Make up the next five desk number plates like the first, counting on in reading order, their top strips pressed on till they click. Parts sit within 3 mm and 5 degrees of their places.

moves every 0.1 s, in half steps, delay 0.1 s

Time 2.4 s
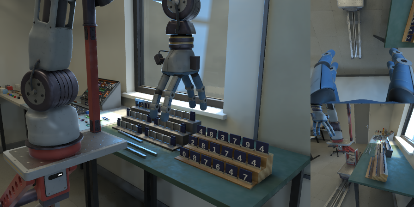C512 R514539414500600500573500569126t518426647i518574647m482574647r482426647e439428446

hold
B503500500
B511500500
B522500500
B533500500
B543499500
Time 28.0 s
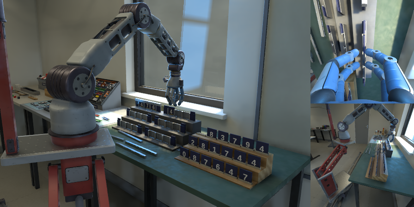C512 R530579612500600500573500569014t518485647i518515647m482514646r482485646e479469548

R562502400
R561502401
R563506403
R563510403
R562512400
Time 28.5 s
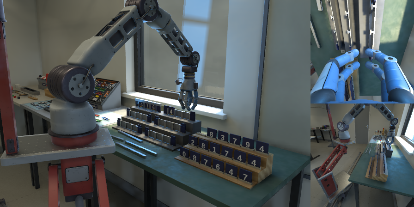C512 R547580585500600500572500569014t518485647i518515647m482514646r482485647e488464532

R562512400
R561512401
R563512403
R563512403
R561512401501502498500
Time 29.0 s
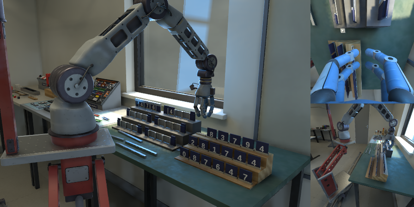C512 R562583559500600500572500569014t518485647i518515647m482514646r482485647e497464520

R561512401
R561512401
R563512403
R560516403
R557528413498500499500
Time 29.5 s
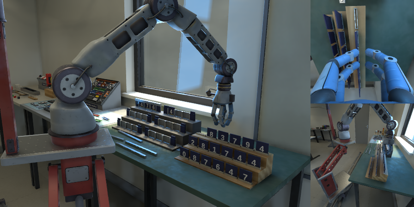C512 R578586534500600501573499568014t518485647i518515647m482514646r482485647e506468507

R545542429
R527548458
R510544483
R501528498
hold
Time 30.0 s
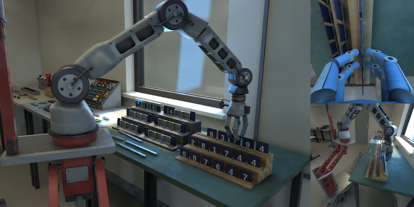C512 R586595521500600500573499568014t518485647i518515647m482514646r482485647e513475503

hold
hold
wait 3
R500498500t500504500i500496500m500498501r500504500
Rt500505500i500495500m500496501r500506500
Rt500505500i500494500m500496500r500506500
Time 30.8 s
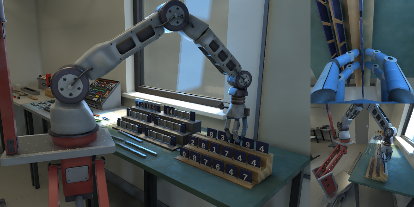C512 R585596521501600500573499568010t518487647i518513647m482514647r482487647e513475503

Rt500505500i500494500m500494500r500506500
R501502498t500505500i500494500m500494500r500506500
R501500498t500505500i500499500m500494500r500502500
R500498500t500503498i500494497m500495497r500506497
R500492500t500507496i500487494m500489494r500512494
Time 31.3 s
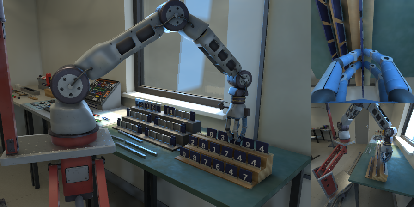C512 R586596521501600500573499568001t518492648i518510648m482509648r482492648e513475503

R500472500t500510494i500481490m500484491r500518490
R499446502t500511495i500482491m500483492r500518491
R494422510m500484492
R485416526t500511495
R467436555498502499500
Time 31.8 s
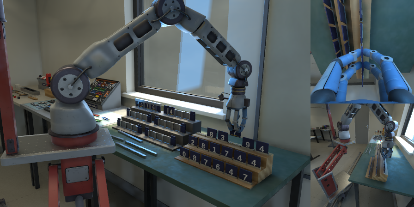C512 R584582523501600500573499568000t518493646i518508647m482508646r482493647e507467503

R452466581497502498500
R444486594495500497500
R444490594495500497500
R441492595497500498500
R443492596497500498500
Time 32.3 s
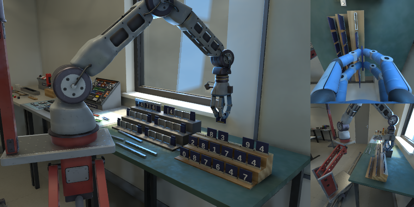C512 R573577543503600497574500568000t518493646i518508647m482508646r482493647e499462512

R443490596498500496500
R443492596496500495500
R443490596
R443492596497500498500
R444490594497500498500
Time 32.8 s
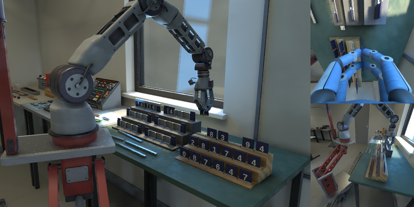C512 R558574568506600494574500568000t518493646i518508647m482508646r482493647e490460525

R443492596495500497500
R443492596498500496500
R443492596498500496500
R444490594498500496500
R444494594497500498500
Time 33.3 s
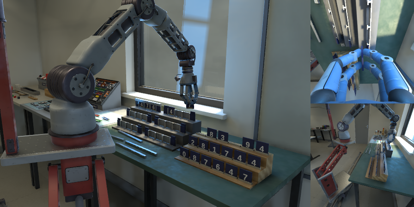C512 R544572592510599490574500568000t518493646i518508647m482508646r482493647e482463538

R447502589497500498500
R453514579498500496500
R470528550
R486534520
R498526503
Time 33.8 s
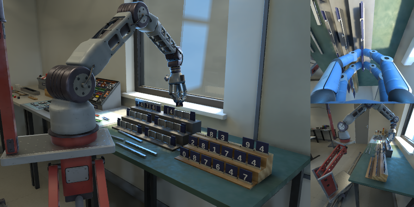C512 R533575611512599488574499568000t518493646i518508647m482508646r482493647e476470550

hold
R502502501500500500500
hold
R500500500
hold
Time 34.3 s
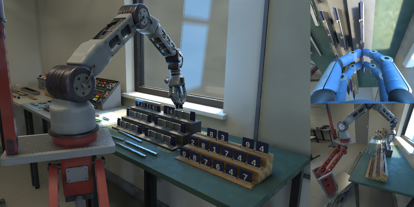C512 R533578611512599488574499568000t518493646i518508647m482508646r482493647e476471551

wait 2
R500504500
R498510499501500498500
R498514499
R500510500
R502508504
